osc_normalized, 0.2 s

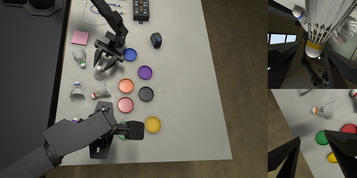R 409 -232 191, -7 -1 -100, 8 100 -2, 42. L 382 55 76, -50 -85 -15, 87 -50 -3, 42. Camera 447 -269 737, 13 32 -94, 99 -2 13

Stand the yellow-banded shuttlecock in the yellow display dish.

[-0.001, 0.178, -0.049, 0.024, 0.147, -0.170, -0.28, -0.009, 0.033, 0.104, 0.074, 0.004, 0.054, -0.26]
